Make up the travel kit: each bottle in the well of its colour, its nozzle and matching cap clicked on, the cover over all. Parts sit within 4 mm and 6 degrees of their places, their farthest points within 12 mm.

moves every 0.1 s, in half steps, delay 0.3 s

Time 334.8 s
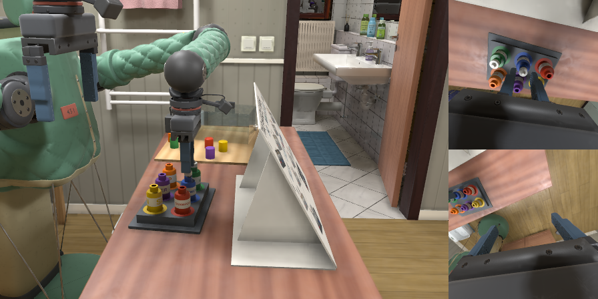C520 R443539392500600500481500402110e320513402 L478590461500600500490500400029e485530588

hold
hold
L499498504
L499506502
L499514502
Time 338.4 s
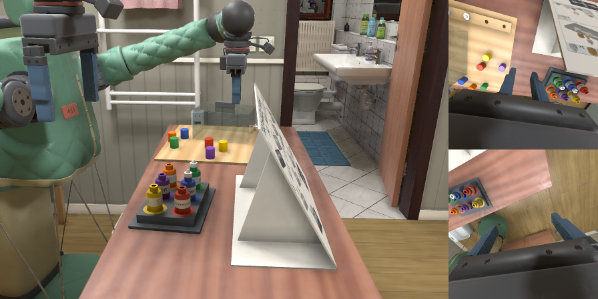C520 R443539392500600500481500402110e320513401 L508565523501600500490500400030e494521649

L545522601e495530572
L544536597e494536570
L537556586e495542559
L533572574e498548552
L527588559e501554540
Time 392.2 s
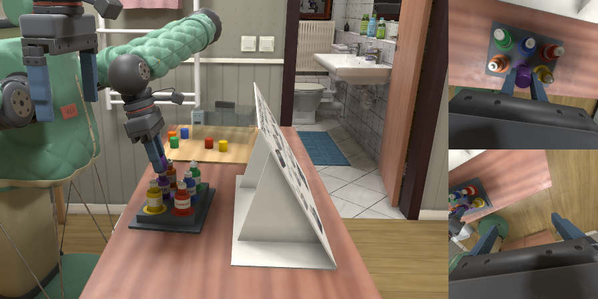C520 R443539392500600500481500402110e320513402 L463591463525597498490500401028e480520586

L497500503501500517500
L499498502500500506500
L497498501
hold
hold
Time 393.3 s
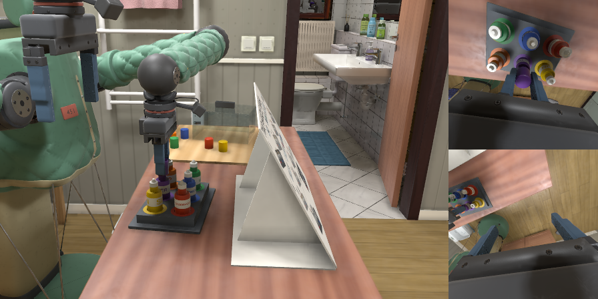C520 R443539392500600500481500402110e320513402 L464593463500600499490499401028e486531588

L499514504
L499518502
L499520502
L499522502
L499524502
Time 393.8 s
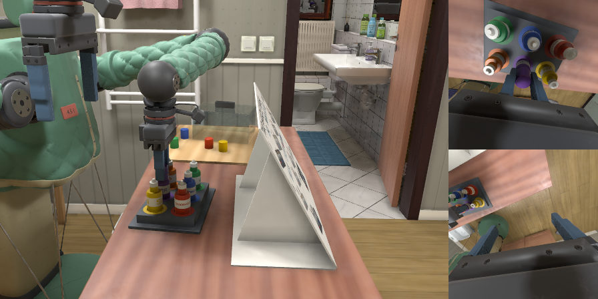C520 R443539392500600500481500402110e320513402 L463596463500600499490499401028e486533588

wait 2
L499510502
L497500501
L497498501
L497496501501500498512
Le496500488
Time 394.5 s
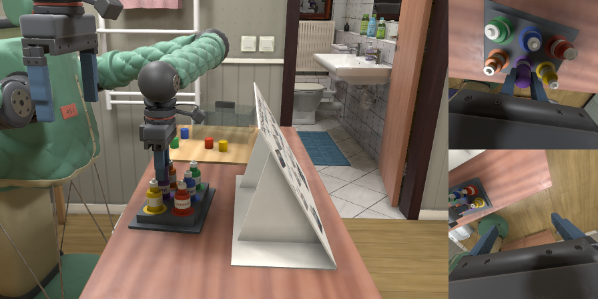C520 R443539392500600500481500402110e320513402 L463596463500600500490499401028e486534588

L499498504498500499500
L499496504
L499494504
L497478501
L497460501
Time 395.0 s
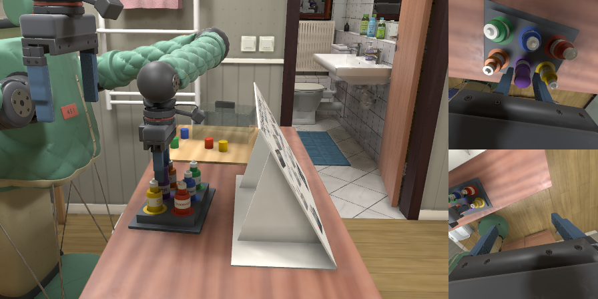C520 R443539391500600500481500402110e320513402 L463596463500600500490500401040e486532588

L498448506
L498448514e494480500
L496458537
L494470563500500500503
L494486590
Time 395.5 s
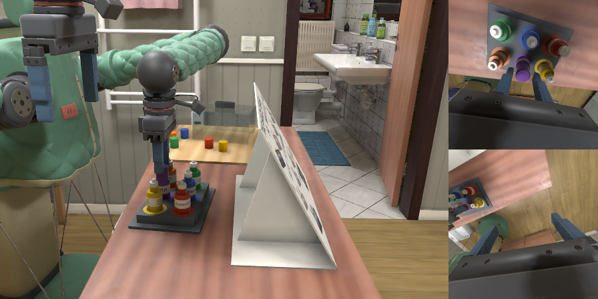C520 R443539391500600500481500402110e320513402 L463590463500600500490500401040e485530588

L492496607e526496582
L492504613
L492510615
L491514617
L492516615e518508594
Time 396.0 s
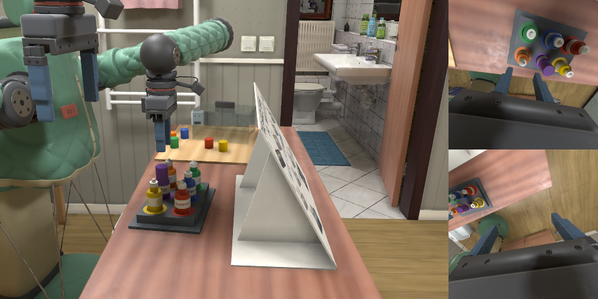C520 R443539392500600500481500402110e320513402 L462584481500600500490500401043e490525605

L492516615
L491516617
L491518617
L492518615e501514599
L492518615
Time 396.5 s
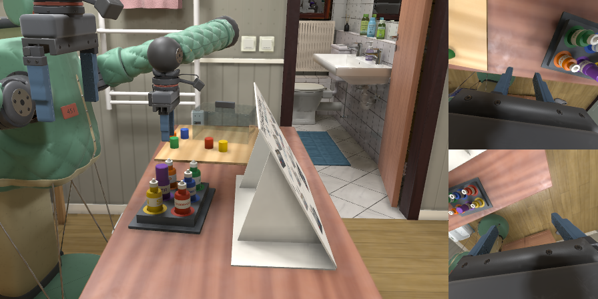C520 R443539392500600500481500402110e320513401 L461588511500600499490499401043e495525633

L492516613
L492520613
L493524611
L492526601e483522591
L493526580
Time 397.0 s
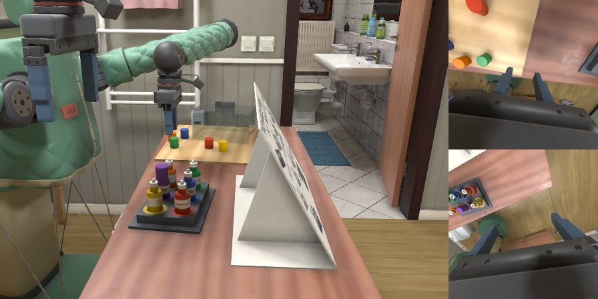C520 R443539392500600500481500402110e320513401 L459593541500600499490499401043e495529662

L496526551
L498522525
L498512508
hold
hold
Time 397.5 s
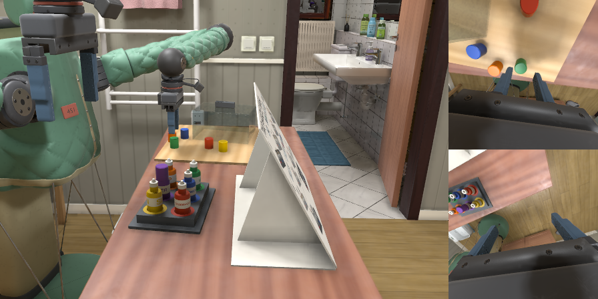C520 R443539392500600500481500402110e320513401 L458600564500600499490499401043e491534685

L499498504
hold
hold
L499498502
hold
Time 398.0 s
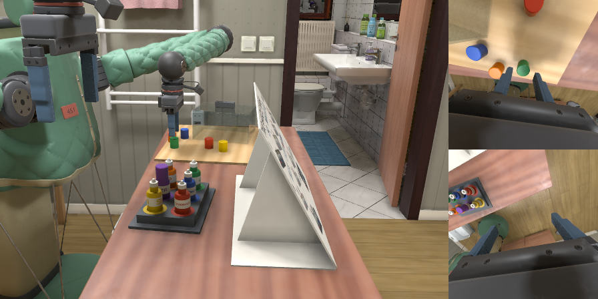C520 R443539392500600500481500402110e320513401 L458602565500600500490500401043e491535686

hold
L499514502
L497530501501500498500
L497540501
L500538500
L499530502
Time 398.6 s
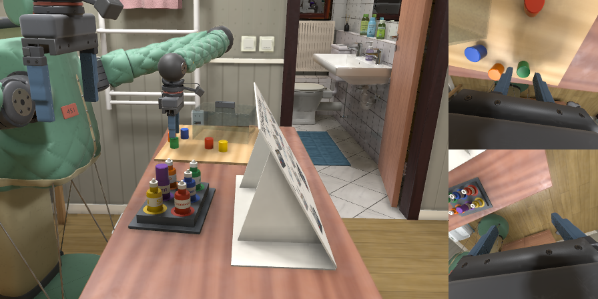C520 R443539392500600500481500402110e320513401 L458604565500600500490500401043e491536686

L497516501
L497504501
hold
L499498502
L499498502498500499460
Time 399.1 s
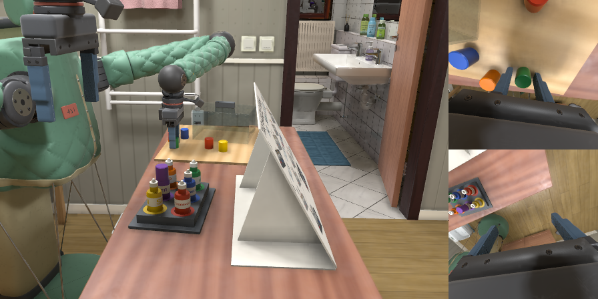C520 R443539392500600500481500402110e320513401 L458612565500600501490501401043e493541684

L499498502498500499460
L499498502500500500460
L497498501500500500460
L497498501500500500490
L499498502500500500490
L501490498500500500490
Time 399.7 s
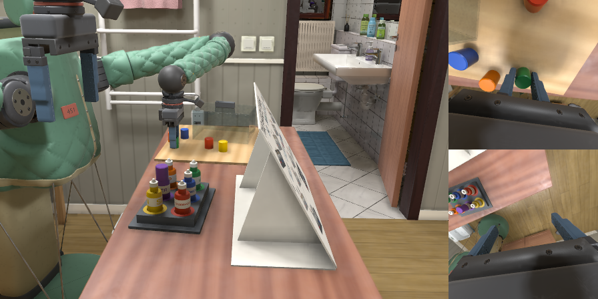C520 R443539392500600500481500402110e320513401 L458612565500600500490500401028e493542684

L501476492
L505462472499500496500e505474466
L512454445498500493500e510464438
L518454420499500489500
L523458404499500489500
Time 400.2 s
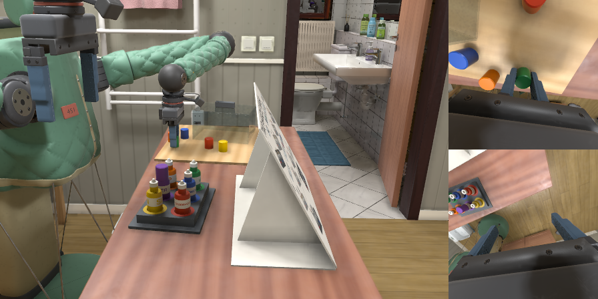C520 R443539392500600500481500402110e320513401 L458611564500600500490500401028e493541684

L525462397498500487500
L525466397498500487500e508472393
L524466394498500487500e503472387
L524466394496500486500e499476392
L524468394496500486500e496480396
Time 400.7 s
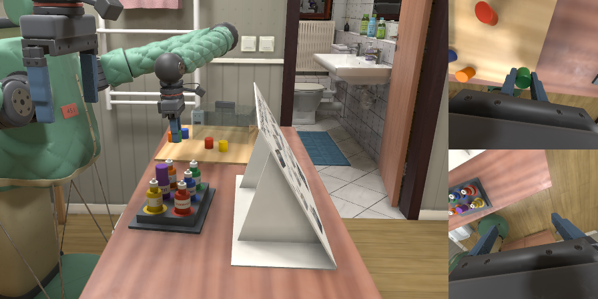C520 R443539391500600500481500402110e320513401 L463600542509600500490501401028e495531662

L527468393498500487500e491482392
L527468393498500487500e487482393
L527470393498500487500e484486394
L525472392496500486500e480490393
L525474392496500486500e478494394
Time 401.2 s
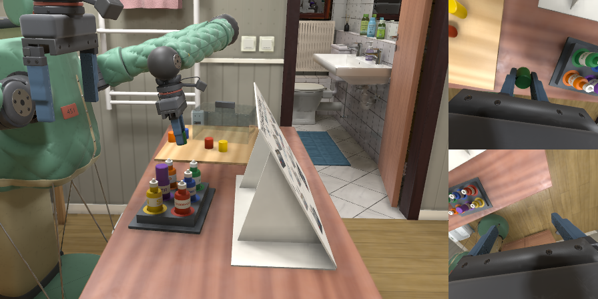C520 R443539392500600500481500402110e320513401 L470592514520598499490501400028e494523635

L523480402498500487500e477498402
L520488418497500489500e479504415
L515500442e485510436
L508508469497502495500
L503510490
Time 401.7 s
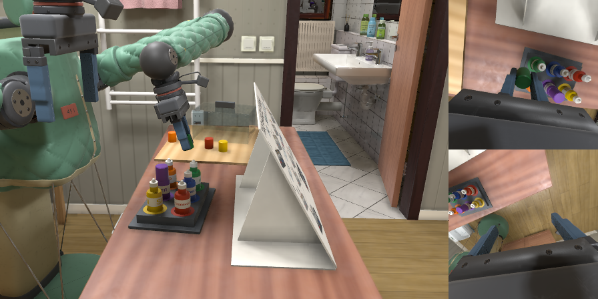C520 R443539391500600500481500402110e320513401 L477586485531595498490501400028e489519609

hold
L499500504
hold
hold
L499506502
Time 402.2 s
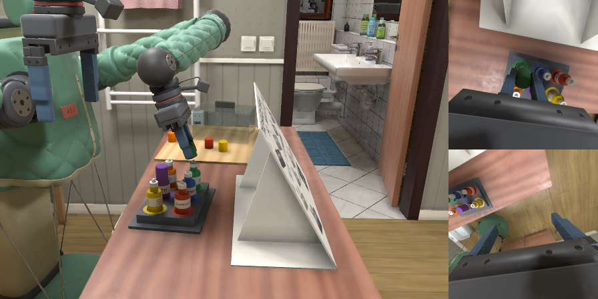C520 R443539392500600500481500402110e320513402 L479587476535594496490500401028e487519602

L499514502502498501500
L497514501
L497506501500500500500
L503500503
L507498504499500502500
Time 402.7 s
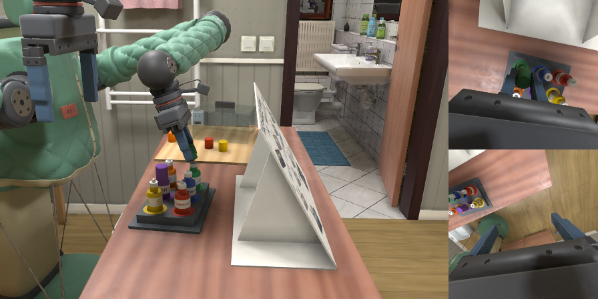C520 R443539392500600500481500402110e320513401 L479589476534594497490500400028e487520601

L506498502500500513500
L502500501503500524500
L501502503503500530500
L499502502502500532500
L499502502502500532500
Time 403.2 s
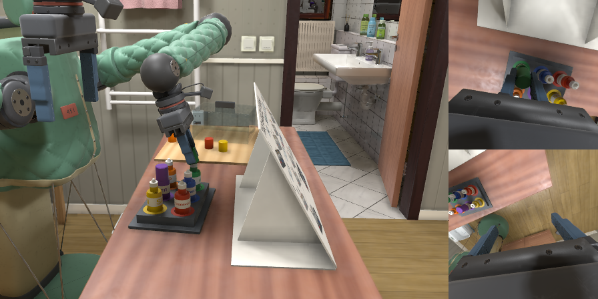C520 R443539392500600500481500402110e320513401 L480591476533594497490500400028e488523601

L499502502503500528500e508544488
L499500504503500518500
L497498503500500506500
hold
hold
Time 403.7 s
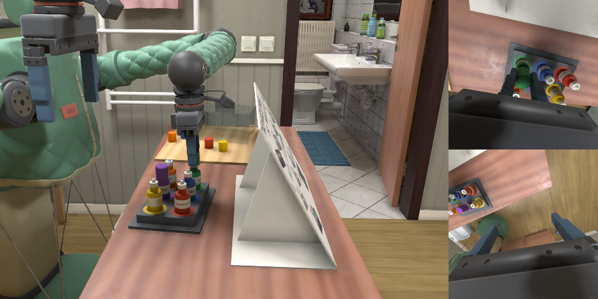C520 R443539392500600500481500402110e320513401 L481592476503600500490500400028e492534602

hold
hold
L497508501
L497516501
L497518501
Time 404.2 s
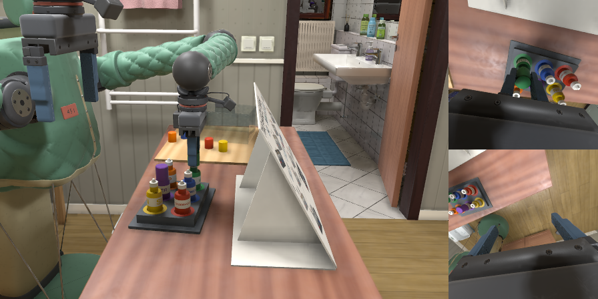C520 R443539392500600500481500402110e320513402 L481592476500600500490500400028e492535603

L499514502
L499514504
L499512504
L499516504
L499520502
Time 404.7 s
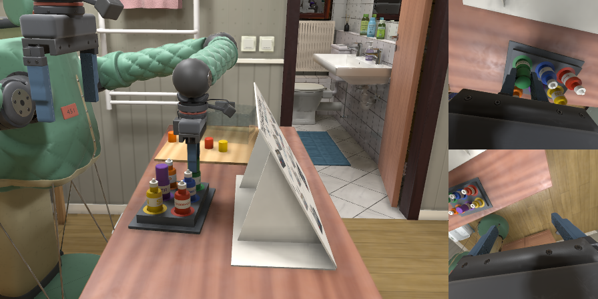C520 R443539392500600500481500402110e320513402 L481596476501600500490500400028e493537602

L499520502
L497522501
hold
hold
L499510502
L499500504
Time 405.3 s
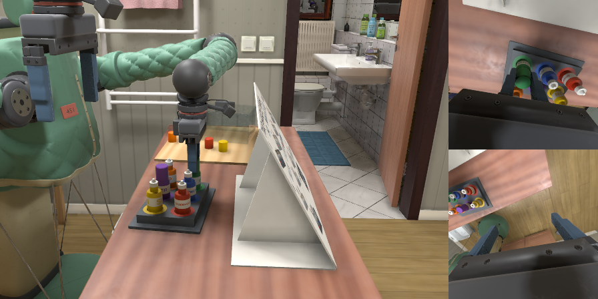C520 R443539392500600500481500402110e320513401 L481596476501600500490500400028e493538602

L497498503
L497498503500500500512
hold
hold
hold
L499494502e496500486
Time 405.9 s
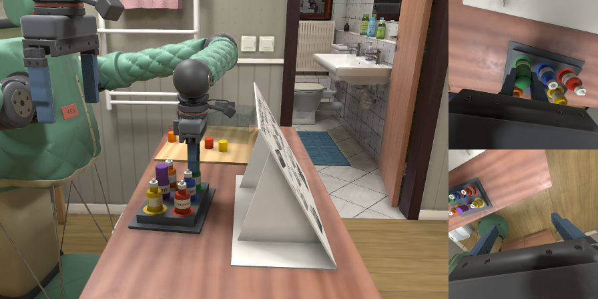C520 R443539391500600500481500402110e320513401 L481596476500600501490501400028e493538602

L499480502e494490487
L499464504e493486489
L498452506
L499448510
L503456528
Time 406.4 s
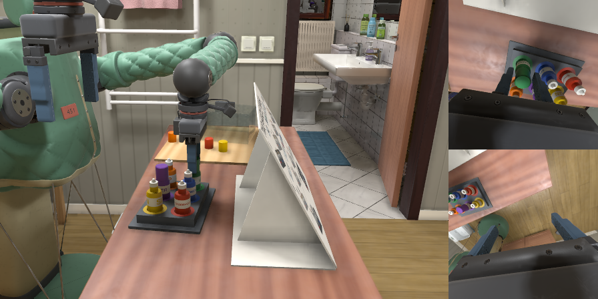C520 R443539391500600500481500402110e320513402 L481595476500600501490501400040e492536602

L509470551500502500503
L515486576500504500500
L519496597500506500500e520506580
L521504608500506500500e519508590
L520508607500504500500e516514592
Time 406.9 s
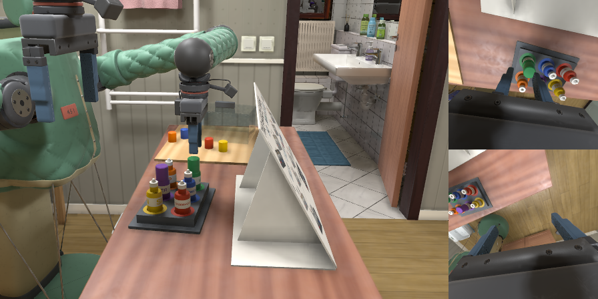C520 R443539391500600500481500402110e320513402 L482585482500600500490500401040e493531608

L518514605500504500500e514520593
L521518608500506500500e511522596
L521520608502506501500e507524595
L521520610502506501500e503524594
L520518607e499524594
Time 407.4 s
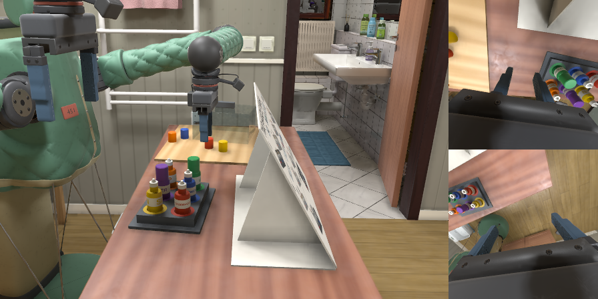C520 R443539392500600500481500402110e320513401 L487587508501600500485500401043e497533634

L520520606500504500500e495526593
L520524606499506502500e490528594
L519524603
L515526589502504501500
L512528571
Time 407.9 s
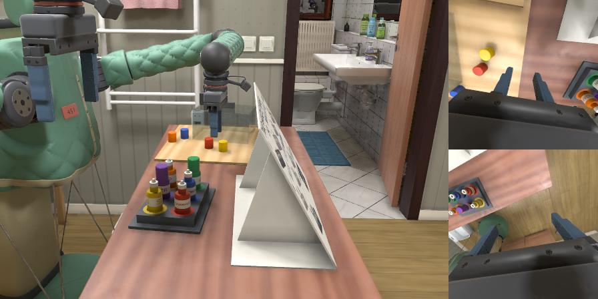C520 R443539392500600500481500402110e320513401 L493593536501600500480500402043e497538662

L508526545
L503522522500502500500
L499510508
hold
hold
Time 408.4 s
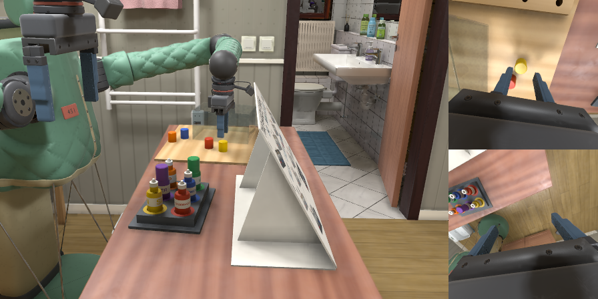C520 R443539392500600500481500402110e320514401 L497600556500600500477500403043e494544682

hold
hold
L499514502
L500530500
L500540500
L499538502e506520494
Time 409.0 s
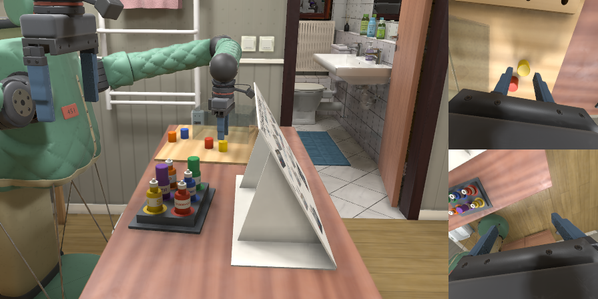C520 R443539392500600500481500402110e320513401 L498602557500600500476500403043e493545684

L499528504e504512493
L497516503
hold
hold
L499498502500500500460
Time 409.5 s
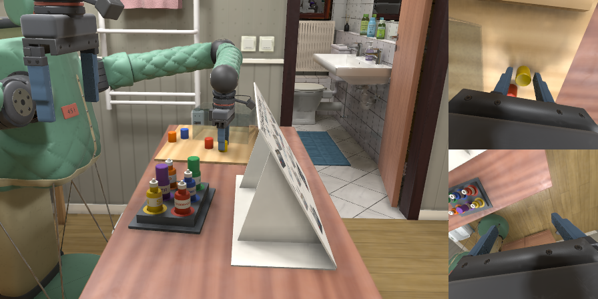C520 R443539392500600500481500402110e320513401 L498611557500600500476500403043e494549683

L499498502500500500460
L497498501500500500460
L497496501500500500465
hold
hold
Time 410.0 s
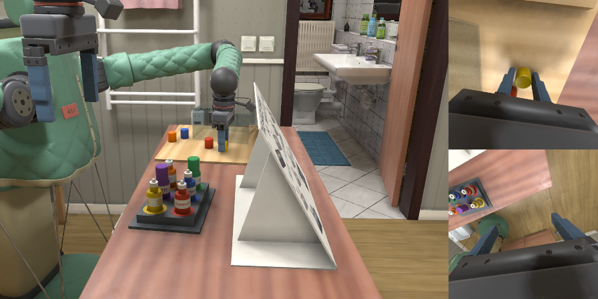C520 R443539392500600500481500402110e320513401 L498612557500600500476500403028e494549683

L499496502
L497484497
L494470487499500497500
L485460463497500495500
L478458440497500495500
L471458421498500493500e516468413
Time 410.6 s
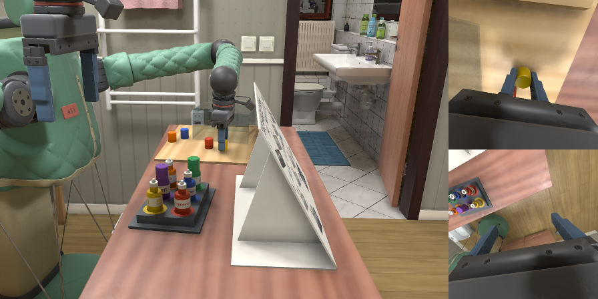C520 R443539392500600500481500402110e320513401 L498610556500600500476500403027e495549683

L469462410499500491500
L464462404497500491500
L464466404497500491500
L464468404497500491500
L466472405497500491500e500476391
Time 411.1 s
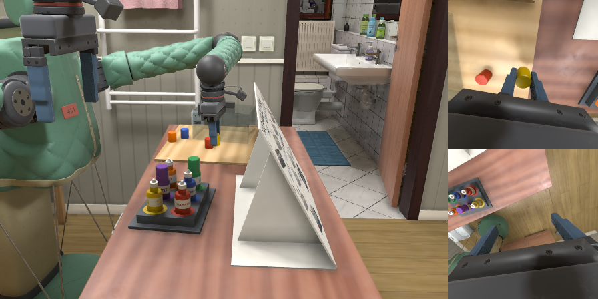C520 R443539391500600500481500402110e320513401 L491600537506600499476501403027e497541666

L467472403497500491500e496474391
L463470402497500491500e491474387
L464470404497500491500e487480391
L466470405497500491500e483482391
L464470404497500491500e479484392
